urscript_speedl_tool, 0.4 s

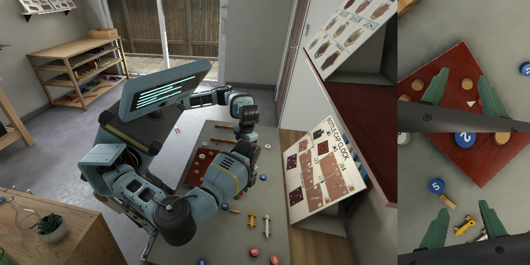R 145 661 512, -1 100 -1, 75 1 66, 46. L 198 659 761, -1 100 1, 50 2 -87, 46. Base. Camera 1606, -1 59 81, 100 3 0

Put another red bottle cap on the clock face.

speedl(in_tool([-0.248, -0.090, 0.012, 0.01, 0.01, 0.47]), a=5) # right
rq_move(148) # right
speedl(in_tool([0.028, 0.231, 0.029, 0.00, 0.00, 0.00]), a=5) # left
rq_move(149) # left
set_base([0.000, 0.000, 0.000])
